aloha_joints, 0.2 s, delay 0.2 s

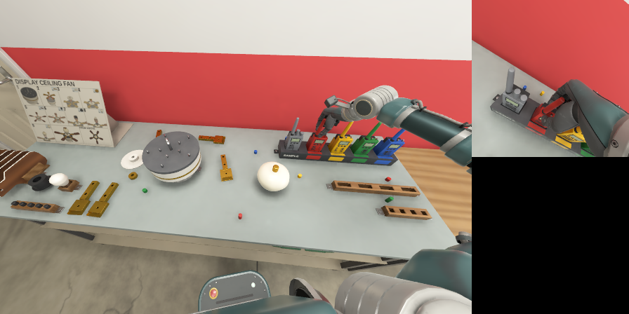R joints 101 81 -105 95 79 -50 34, 558 -430 952, 2 14 -99, 97 -23 -1, 13, tips 15 27 125, 15 67 125, 7 44 72, -10 40 65, -22 40 58. Torso joints 661. Base. Head -9 50. Camera 128 -18 1378, 63 -10 -77, -16 -99 0
[1.769, 1.414, -1.841, 1.653, 1.377, -0.875, 0.600, 0.14, 0.015, 0.027, 0.125, 0.015, 0.067, 0.125, 0.007, 0.044, 0.072, -0.010, 0.040, 0.065, -0.022, 0.040, 0.058, 0.661, 0.000, 0.000, 0.000, -0.161, 0.874]

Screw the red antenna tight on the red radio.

[1.705, 1.333, -1.788, 1.355, 2.029, -0.956, -0.462, 0.13, 0.015, 0.027, 0.125, 0.015, 0.066, 0.125, 0.006, 0.044, 0.074, -0.010, 0.040, 0.066, -0.021, 0.040, 0.059, 0.663, 0.000, 0.000, 0.000, -0.160, 0.874]
